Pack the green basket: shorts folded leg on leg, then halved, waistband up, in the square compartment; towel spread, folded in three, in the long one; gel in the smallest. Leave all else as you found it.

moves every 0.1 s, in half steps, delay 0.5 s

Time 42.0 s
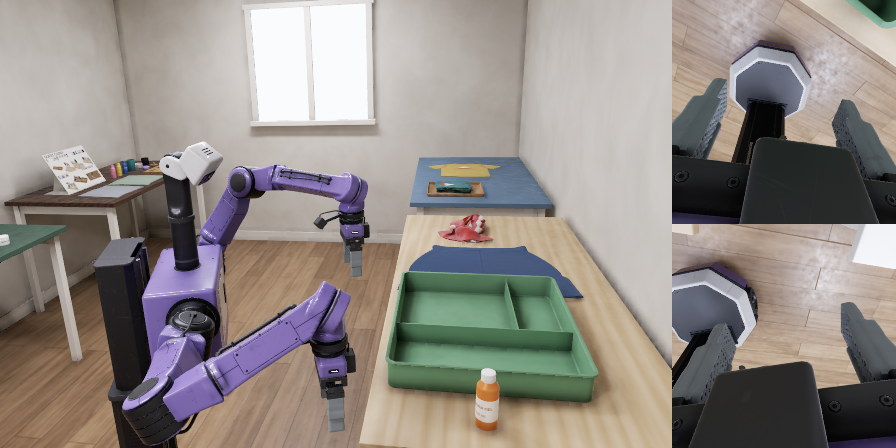C517 R492662472500600500515500401094e419641449 L507639595500600500515500401094e434586637

hold
R500496500 L500496500
R500486500e500486500 L500486500e500486500
R500472500e500472500 L500472500e500472500
R499456501e500456500 L500456500e500456500
R499442501e503448500 L499442501e500448500
R499432501e506444500 L499432501e499444499
R500434500e504442502 L499436501e499444499
R500440500e503444500 L500442500e500446500
R500446500e500446500 L500446500e500446500
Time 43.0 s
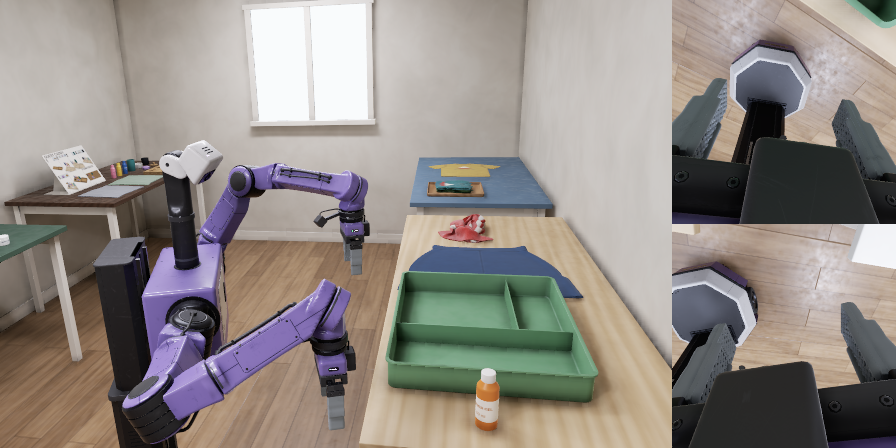C517 R492661472500600500515500401094e419639449 L507638595500600500515500401094e434584637

R500446500e500446500 L500446500e500446500
R500446500e500446500 L500446500e500446500
R500448500e500446500 L500448500e500446500
R500446500e500446500 L500446500e500446500
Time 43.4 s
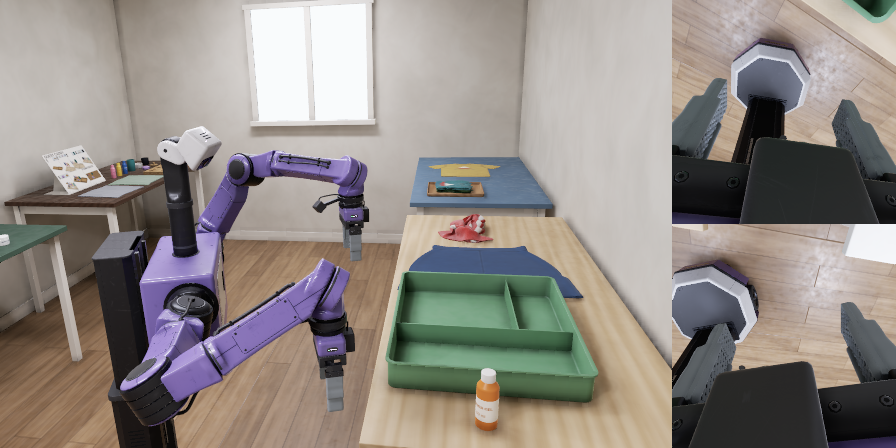C517 R492650472500600500515500401094e419630449 L507627595500600500515500401094e433575637

R500446500e500446500 L500446500e500446500
R500446500e500446500 L500446500e500446500
R499446501e500446500 L500446500e500446500
R499452501e497446500 L499452501e501446501
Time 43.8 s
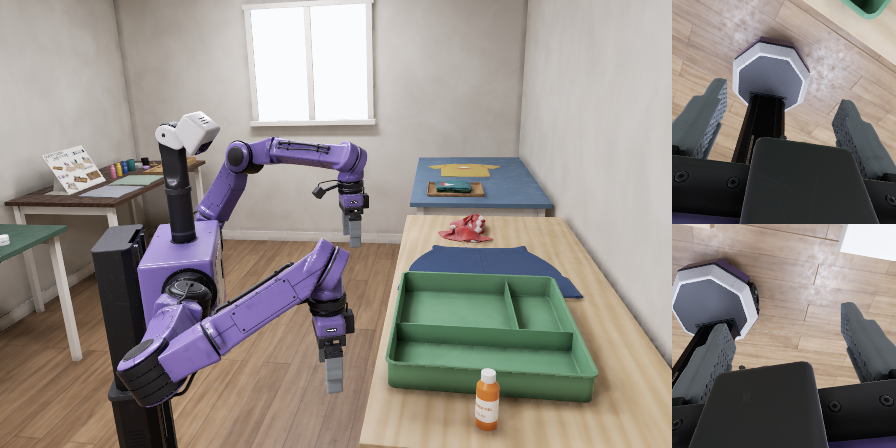C517 R492641472500600500515500401094e419621449 L507618595500600500515500401094e433566637

R499462501e494450500 L499462501e500448503
R500478500e494466500 Le500464503
L500490500
hold
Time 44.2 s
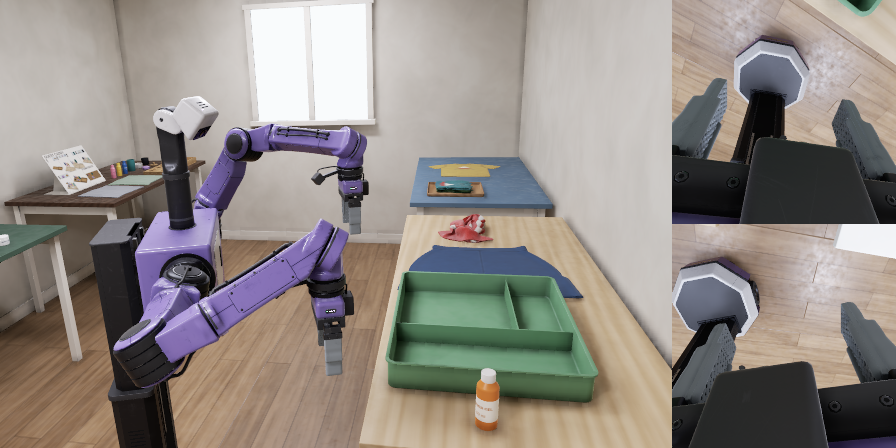C517 R492632472500600500515500401094e419612449 L507609595500600500515500401094e434557637

hold
hold
hold
L495492518500498497500
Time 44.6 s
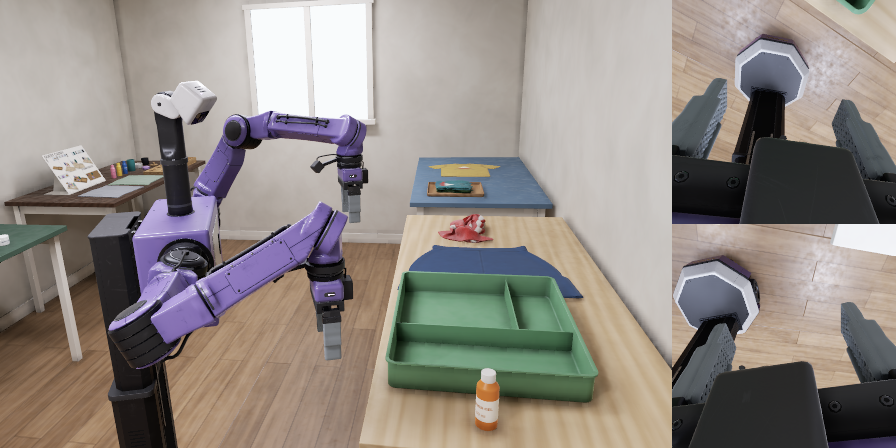C517 R492625472500600500515500401094e419604449 L506602595500600500515500401094e434549637

L491482541502498496500
L484468572502496493500
L478458594503494489500
L474452608502492487500
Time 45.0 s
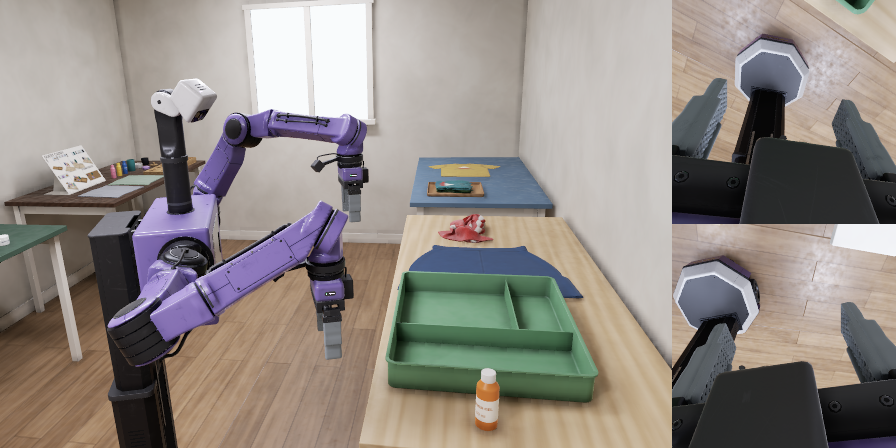C517 R492625472500600500515500401094e418603449 L507602595500600500515500401094e434548637

L471450611503492486500e437478574
L473450612503492489500e451492594
L474450611505492487500e461506609
L475450612505492487500e468518616
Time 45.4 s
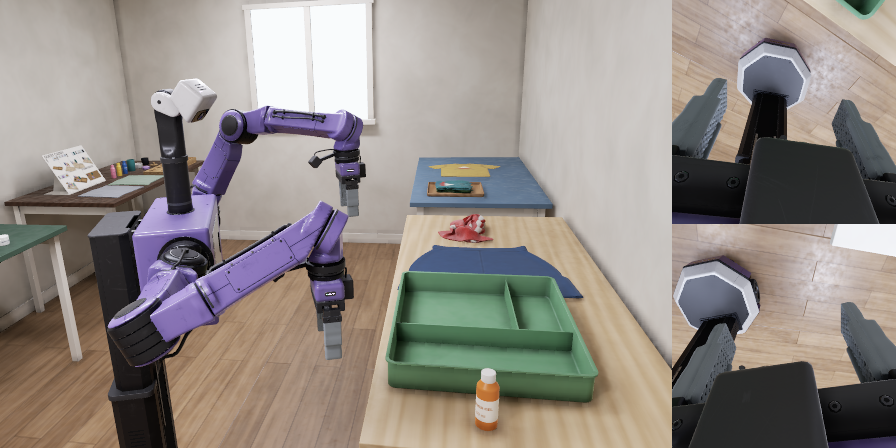C517 R492625472500600500515500401094e418603449 L506599600502600501516500401094e430546640

L475450612505492487500e471528616
L474450614503492489500e475538612
L473450612503492489500e479544604
L473450612505492487500e482550595
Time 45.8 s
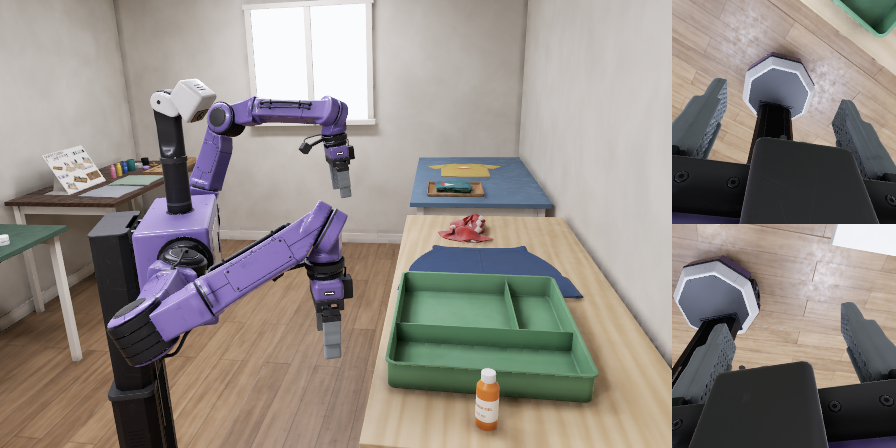C517 R492625472500600500515500401094e419603449 L501590620511599502521500402094e420542652

L475450612505490487500e485554587
L475450612505490487500e488556579
L475450615505490487500e484548566
L474448614505492487500e475538550
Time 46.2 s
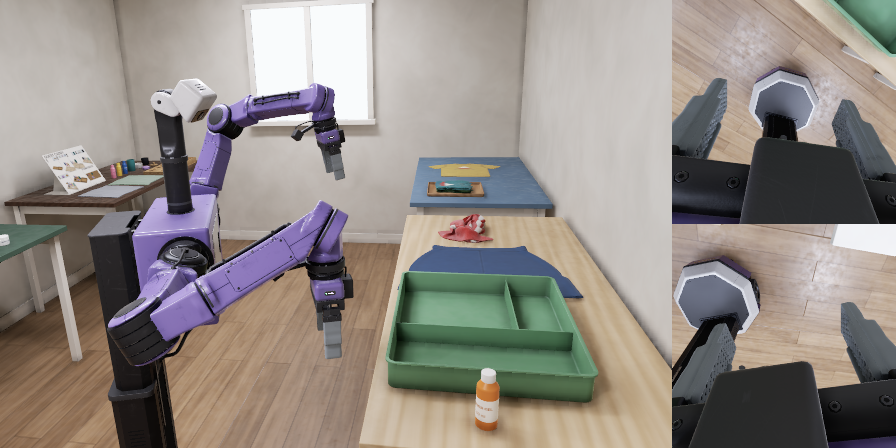C517 R492625472500600500515500401094e419603449 L497582639518598505525500403094e415546672

L474450611505492487500e470526536
L478456594505492490500e472518523
L483466573505494493500
L491480544
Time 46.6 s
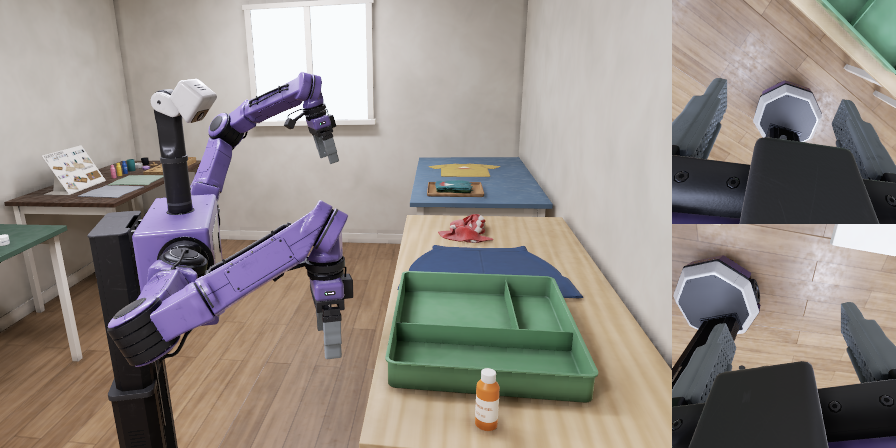C517 R492625472500600500515500401094e419603449 L493574658525597508530500405094e412554687

L496490520
hold
L500498500500500500500
L500500500
